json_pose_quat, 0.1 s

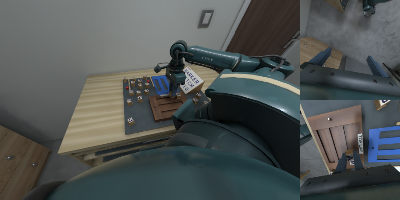R 276 -429 81, -9 6 -99, 86 -50 -11, 21. L 348 430 147, 1 -1 -100, -95 30 -2, 110. Base. Head -46 46. Camera 85 -58 435, 48 -50 -72, -72 -69 0
{"right": {"position": [0.276, -0.429, 0.081], "rotation": [0.048, -0.864, -0.500, 0.022], "gripper": 0.021}, "left": {"position": [0.348, 0.430, 0.147], "rotation": [0.003, -0.592, 0.806, -0.007], "gripper": 0.110}, "base": [0.000, 0.000, 0.000], "head": [-0.806, 0.798]}

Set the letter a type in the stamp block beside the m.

{"right": {"position": [0.272, -0.440, 0.077], "rotation": [0.050, -0.880, -0.472, 0.025], "gripper": 0.000}, "left": {"position": [0.349, 0.431, 0.147]}, "head": [-0.804, 0.798]}
